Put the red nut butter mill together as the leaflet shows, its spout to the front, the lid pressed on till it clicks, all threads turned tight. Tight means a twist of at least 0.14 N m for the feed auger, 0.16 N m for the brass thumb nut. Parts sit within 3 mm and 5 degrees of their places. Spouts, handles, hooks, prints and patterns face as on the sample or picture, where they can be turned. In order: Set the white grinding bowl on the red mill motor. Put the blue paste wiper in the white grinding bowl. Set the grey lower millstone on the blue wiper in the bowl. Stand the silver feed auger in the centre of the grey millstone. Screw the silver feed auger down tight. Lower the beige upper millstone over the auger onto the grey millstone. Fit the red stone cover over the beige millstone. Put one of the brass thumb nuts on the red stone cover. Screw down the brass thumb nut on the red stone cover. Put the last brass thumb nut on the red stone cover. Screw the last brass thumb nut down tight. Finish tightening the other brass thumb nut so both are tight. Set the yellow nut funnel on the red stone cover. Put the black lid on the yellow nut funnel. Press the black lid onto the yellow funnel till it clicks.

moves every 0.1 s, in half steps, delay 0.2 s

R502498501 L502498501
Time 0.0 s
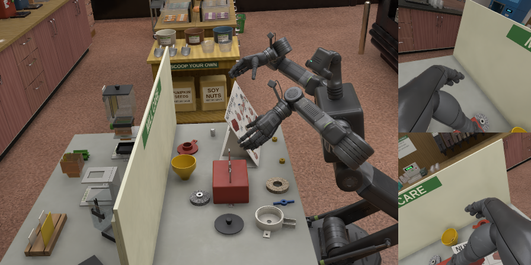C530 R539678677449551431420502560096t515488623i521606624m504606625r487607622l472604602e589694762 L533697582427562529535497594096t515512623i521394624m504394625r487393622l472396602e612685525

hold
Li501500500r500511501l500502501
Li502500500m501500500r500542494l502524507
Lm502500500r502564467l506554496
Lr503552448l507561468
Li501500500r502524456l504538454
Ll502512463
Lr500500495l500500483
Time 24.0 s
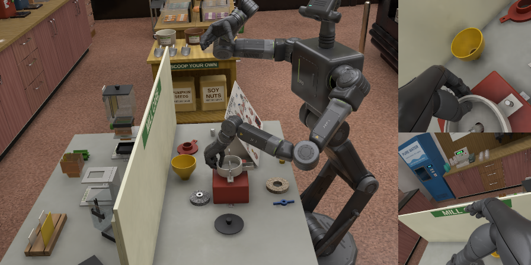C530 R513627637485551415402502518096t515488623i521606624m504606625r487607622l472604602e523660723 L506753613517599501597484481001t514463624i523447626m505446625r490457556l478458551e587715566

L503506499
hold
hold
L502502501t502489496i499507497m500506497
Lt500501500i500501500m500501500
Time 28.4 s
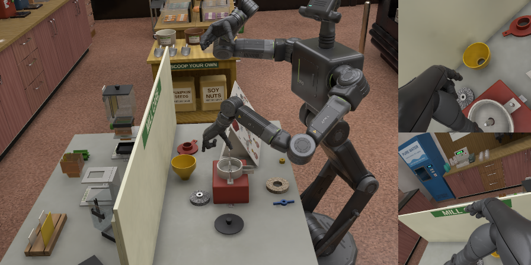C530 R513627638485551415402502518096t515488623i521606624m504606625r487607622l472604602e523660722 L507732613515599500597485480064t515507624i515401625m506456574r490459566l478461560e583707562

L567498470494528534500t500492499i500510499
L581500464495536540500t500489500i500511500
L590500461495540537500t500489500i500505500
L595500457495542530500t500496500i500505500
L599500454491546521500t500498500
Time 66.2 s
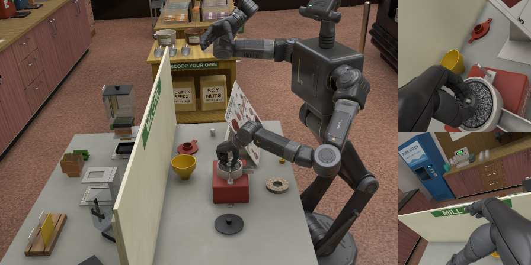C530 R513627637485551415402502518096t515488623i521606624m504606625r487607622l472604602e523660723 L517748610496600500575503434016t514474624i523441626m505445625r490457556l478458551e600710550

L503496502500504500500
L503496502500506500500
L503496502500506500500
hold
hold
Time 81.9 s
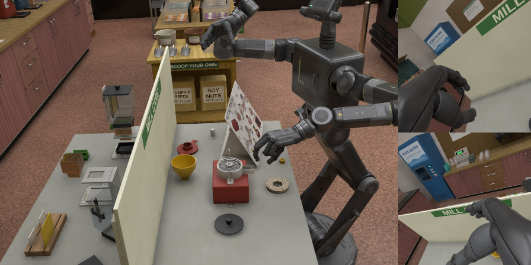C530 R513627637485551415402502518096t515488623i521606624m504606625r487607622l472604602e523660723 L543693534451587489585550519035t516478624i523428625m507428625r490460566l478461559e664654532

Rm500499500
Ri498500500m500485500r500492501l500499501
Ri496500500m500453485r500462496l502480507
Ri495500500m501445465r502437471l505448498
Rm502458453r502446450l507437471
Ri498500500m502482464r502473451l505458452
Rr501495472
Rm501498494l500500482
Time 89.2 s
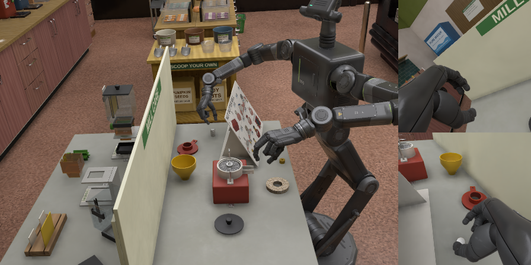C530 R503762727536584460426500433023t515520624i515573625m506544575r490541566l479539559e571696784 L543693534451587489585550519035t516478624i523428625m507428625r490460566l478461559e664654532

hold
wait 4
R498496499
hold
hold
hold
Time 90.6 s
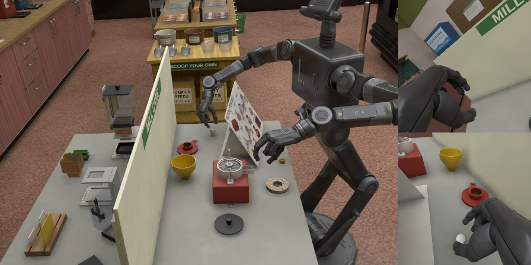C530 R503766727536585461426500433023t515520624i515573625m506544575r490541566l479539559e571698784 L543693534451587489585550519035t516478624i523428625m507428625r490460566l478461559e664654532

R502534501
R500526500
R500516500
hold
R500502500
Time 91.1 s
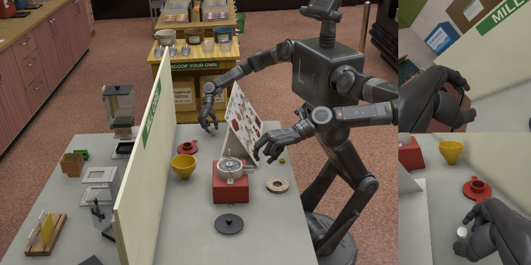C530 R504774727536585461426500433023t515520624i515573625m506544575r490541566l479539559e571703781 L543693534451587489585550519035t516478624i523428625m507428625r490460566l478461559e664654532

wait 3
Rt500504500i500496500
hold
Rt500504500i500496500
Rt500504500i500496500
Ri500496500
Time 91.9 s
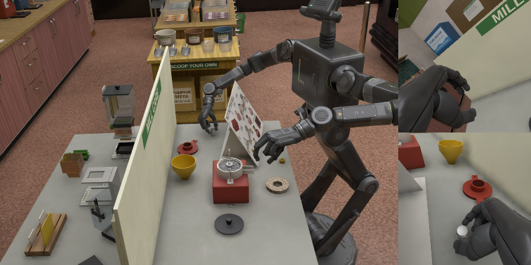C530 R504775727536585461426500433018t515524624i515570625m506543575r490541566l479539559e571704780 L543693534451587489585550519035t516478624i523428625m507428625r490460566l478461559e664654532

Rt500503500i500496500
Rt500503500i500496500
Rt500503500i500496500
Rt499504500i500496500
Rt500504500i500501500
Rt500499500i500498500
Rt501505499i501493498m500500499
Rt501510497i502487496m500500497r500500497l500500497
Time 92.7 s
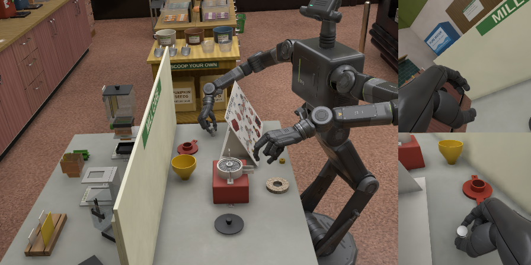C530 R504774727536585461426500433010t515529624i515565626m506544575r490541566l479539559e571704780 L543693534451587489585550519035t516478624i523428625m507428625r490460566l478461559e664654532

Rt501514496i502485495
R500496500i502487496m500500497r500500497l501500497
R500490500i502487496m500500497r500500497l501501498
R498478499m500500497l501501498e496480509
R498464499m500500497r500500497l500500498
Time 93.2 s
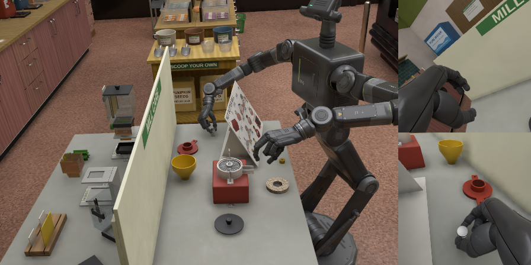C530 R504774727536585461426500433008t515530624i515563625m506544571r490541562l479540556e571703781 L543693534451587489585550519035t516478624i523428625m507428625r490460566l478461559e664654532

R500458500m500500497l500500498
R500462500m500500497r500501497l500500498
R500474500
Rm500500497r500501498l500501498
hold
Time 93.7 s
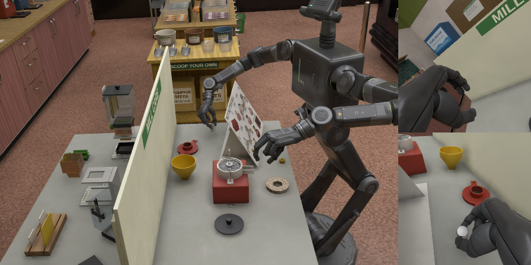C530 R504766727536585461426500433008t515530624i516563625m507544567r490541558l479540553e571698784 L543693534451587489585550519035t516478624i523428625m507428625r490460566l478461559e664654532

Rm500500497r500501498
hold
hold
Re496488502
Re488478504
Re485472505
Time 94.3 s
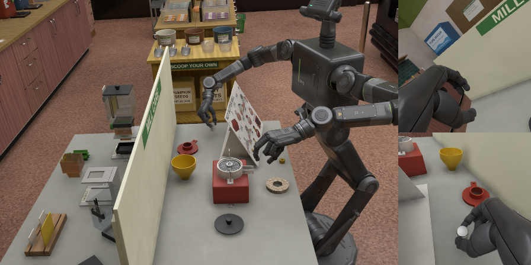C530 R504766727536585461426500433008t515530624i515563625m507544563r490542556l478541551e571697784 L543693534451587489585550519035t516478624i523428625m507428625r490460566l478461559e664654532

Re486474503
Re487476501
Re487478501
Re486480500
hold
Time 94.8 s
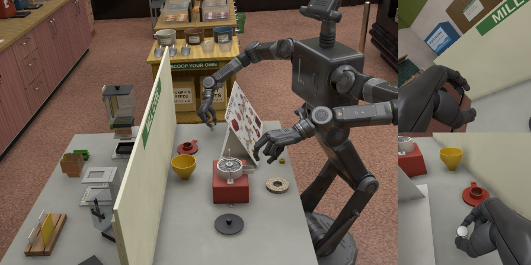C530 R504766727536585461426500433008t515530624i515563625m507544563r490542556l478541551e568691785 L543693534451587489585550519035t516478624i523428625m507428625r490460566l478461559e664654532

hold
Rt502514496m500501500r499501500
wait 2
R500488493
R502474487500498500500
R502454475500494500500
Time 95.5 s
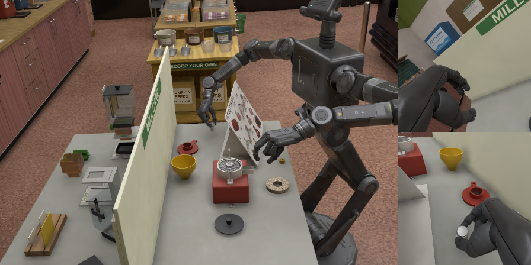C530 R504766727536585461426500433008t515530624i515563625m507545563r490543556l478541551e567689785 L543693534451587489585550519035t516478624i523428625m507428625r490460566l478461559e664654532

R502436463500492500500
R504416450500490500500
R507402442500490500500
R507394438500488500500
R506392435500488500500
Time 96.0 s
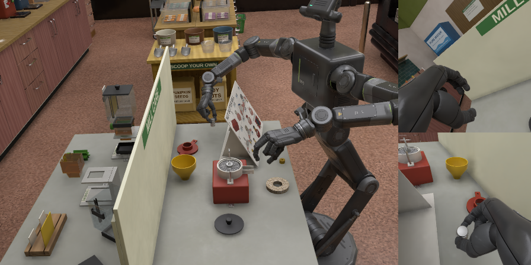C530 R505753720538585463429500429008t515530624i515563625m507545563r490543556l478541551e567684786 L543693534451587489585550519035t516478624i523428625m507428625r490460566l478461559e664654532

R505392437500488500500
R506392435498488499500
R506392435498488499500e467494481
R506394435498488499500e462492478
R507400431500486500500e451502466
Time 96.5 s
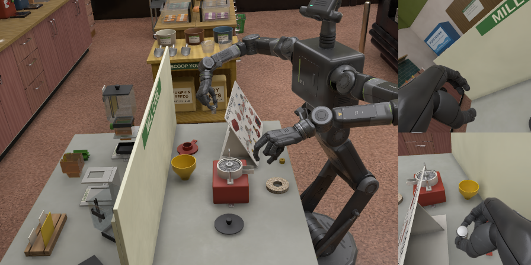C530 R506726704541585467437500422008t515530624i515563625m507545563r490543556l478541551e563680785 L543693534451587489585550519035t516478624i523428625m507428625r490460566l478461559e664654532

R509414424500486500500e445508457
R510432411500484500500e436510444
R510450399500482500500e431510434
R513474389498478499500
R511488383498478499500
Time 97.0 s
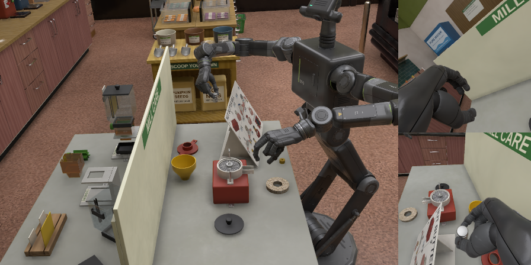C530 R509703685545585472447500415008t515530624i515563625m507545563r490543556l478541551e550681775 L543693534451587489585550519035t516478624i523428625m507428625r490460566l478461559e664654532

R514500380500478500500
R514508380499478502500
R515522386499478502500
R514536390499480502500e463514402
R513550396497480501500
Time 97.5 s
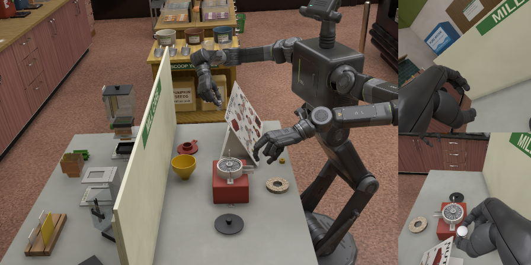C530 R512702653550585483467500406008t515530624i515563625m507545563r490543556l478541551e531686746 L543693534451587489585550519035t516478624i523428625m507428625r490460566l478461559e664654532

R512562401497482501500
R513570403500482500500
R513572406500482500500
R512572412499484502500
R511570421499486502500
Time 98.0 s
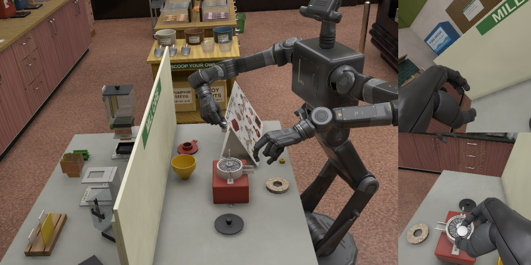C530 R515715629552585490482500402008t515530624i515563625m507545563r490543556l478541551e526691726 L543693534451587489585550519035t516478624i523428625m507428625r490460566l478461559e664654532

R509562439499488502500
R507548459499492502500
R504532479
R503518492
R500506500
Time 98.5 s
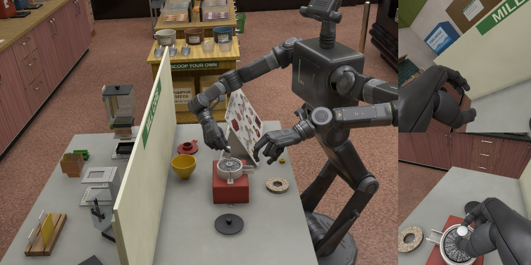C530 R518733610553585497495500400008t515530624i515563625m507545563r490543556l478541551e529698703 L543693533451587489585550519035t516478624i523428625m507428625r490460566l478461559e664654532

hold
hold
hold
Rt503514496i502488497
hold
R503496507
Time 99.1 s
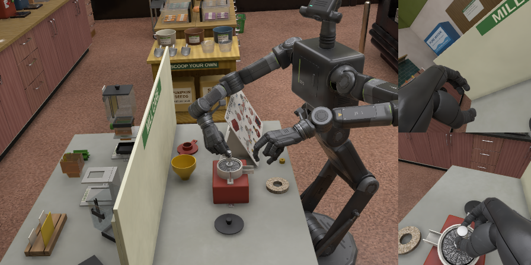C530 R518735609553585497494500400008t515530624i515563625m507545563r490543556l478541551e529698702 L543693534451587489585550519035t516478624i523428625m507428625r490460566l478461559e664654532

hold
Rt501513496i501486495
hold
hold
R502496501500498500500e494484498
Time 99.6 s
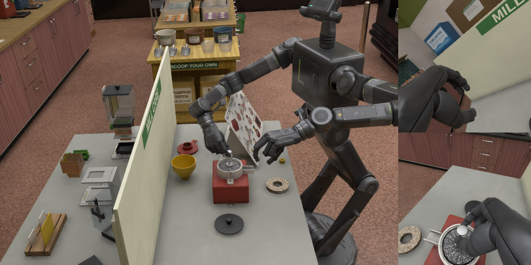C530 R518735609553585497494500400008t517531624i515563625m507545563r490543556l478541551e529698703 L543693534451587489585550519035t516478624i523428625m507428625r490460566l478461559e664654532

Re489472502
Re487466506
Re488466507
Re490466505
hold
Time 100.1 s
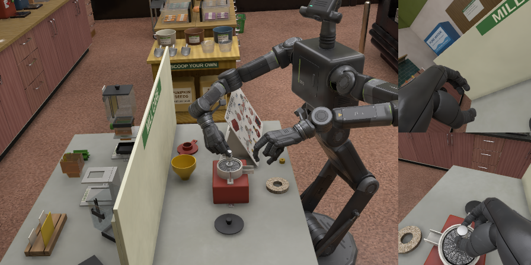C530 R518735609553585497495500400008t517531624i515563625m507545563r490543556l478541551e527692704 L543693534451587489585550519035t516478624i523428625m507428625r490460566l478461559e664654532

R501498503
hold
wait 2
R503500502
R505504503
R505508503500502500500t500513496
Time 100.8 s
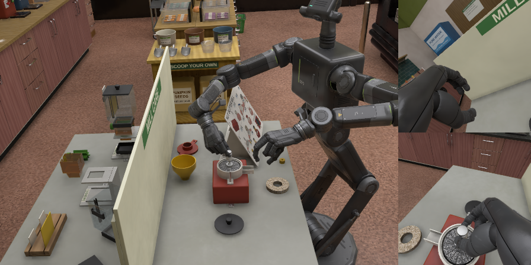C530 R518735609553585497495500400008t517531624i515563625m507545563r490543556l478541551e526690704 L543693534451587489585550519035t516478624i523428625m507428625r490460566l478461559e664654532

R504508505
R502508504
R501508503
R499508502
R501506503
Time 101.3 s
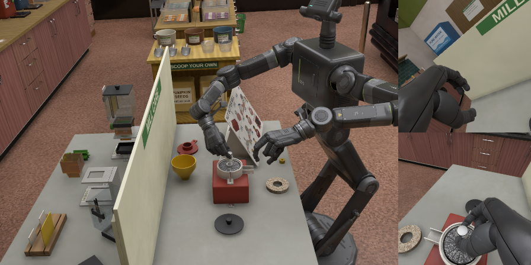C530 R518737610553585497494500400008t516531624i515563625m507545563r490543556l478541551e527691705 L543693534451587489585550519035t516478624i523428625m507428625r490460566l478461559e664654532

R501506503
R501506503
R502506501
hold
R501496503
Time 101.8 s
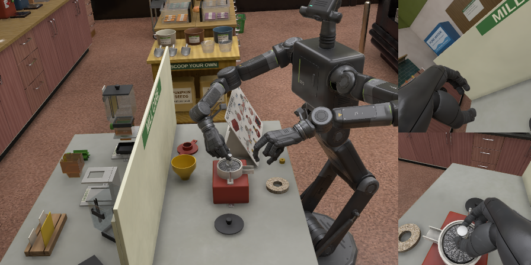C530 R518740610553585497494500400008t516530624i515563625m507545563r490543556l478541551e527693704 L543693534451587489585550519035t516478624i523428625m507428625r490460566l478461559e664654532

hold
hold
hold
hold
hold
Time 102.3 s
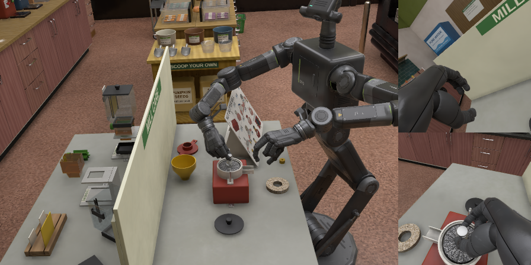C530 R518739610553585497494500400008t516530624i515563625m507545563r490543556l478541551e527693704 L543693534451587489585550519035t516478624i523428625m507428625r490460566l478461559e664654532

R501498503500502500500
R502498504499516502500
R501500506499530502500
R503500507498536499500
R503500507498536499500
R503500507500538500500
R501500506500538500500
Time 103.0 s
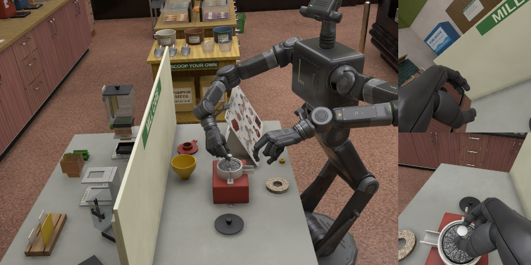C530 R518740610551585486475499403008t516530624i515563625m507545563r490543556l478541551e526693714 L543693534451587489585550519035t516478624i523428625m507428625r490460566l478461559e664654532

R504500505500536500500
R504500505500532500500
R502500504500522500500
hold
hold
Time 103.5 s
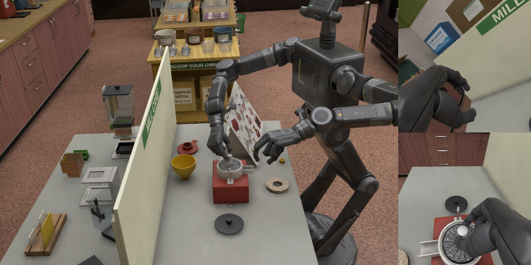C530 R518740610544585472449499414008t516530624i515563625m507545563r490543556l478541551e525690721 L543693534451587489585550519035t516478624i523428625m507428625r490460566l478461559e664654532

R501498503t500513496i502488497
Rt500506499i501494499
R502500501t500499500i500500499
Ri500501500
Rt500498500i500501500
Ri500502500
Rt500499500
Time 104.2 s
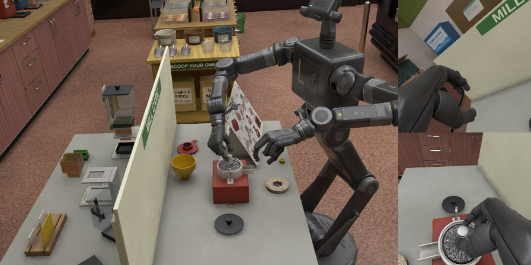C530 R518740610543585471445499416011t516528624i515565625m507545563r490543556l478541551e525689721 L543693534451587489585550519035t516478624i523428625m507428625r490460566l478461559e664654532

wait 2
Rt500499500m500499505r500500503l501498502
R501496503i500501500m500499506r500499504l501498505
R502496501505500508500t500499500m500500506r501496505l501498505
R504496501512500518500t500499500m500500502r500498505
R508496498527498536500m500500502r500501504
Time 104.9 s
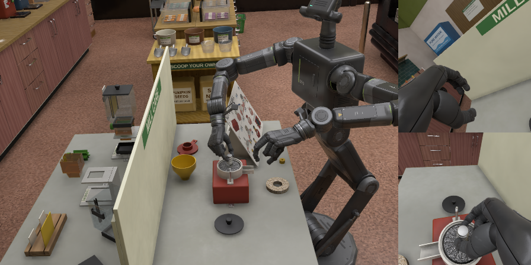C530 R518740610543585471445499416013t515527624i515567625m507544568r490542559l479539554e525689721 L543693534451587489585550519035t516478624i523428625m507428625r490460566l478461559e664654532

R512496496536498554500m499500502r500501503l500500502
R510494495537498557500m499501503r500500502
R508494495530500546500m500500502l500500502
R514496493518502528500m500500502r500499501
R529498485507500512500m500500502r500500501l500500501
